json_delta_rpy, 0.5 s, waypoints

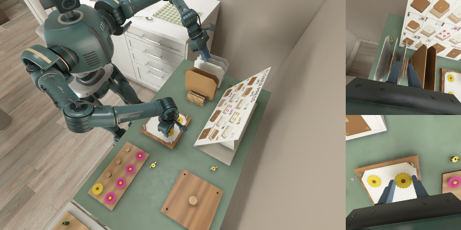R 541 -122 910, -1 0 -100, -4 -100 0, 45. L 556 285 1050, 57 -3 -82, -6 -100 0, 22. Base. Camera 739 -449 1680, -25 46 -85, 89 46 -1

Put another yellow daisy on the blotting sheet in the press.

{"right": {"position": {"x": 0.8, "y": -0.4, "z": -21.5}, "rotation": {"roll": 0.1, "pitch": -0.4, "yaw": 0.0}, "grip": 0.37}, "left": {"position": {"x": 0.1, "y": -0.3, "z": 0.1}, "rotation": {"roll": -0.5, "pitch": -0.1, "yaw": -0.3}, "grip": 0.21}, "base": {"forward": -0.3, "left": 0.2, "turn_left": 0.0}}
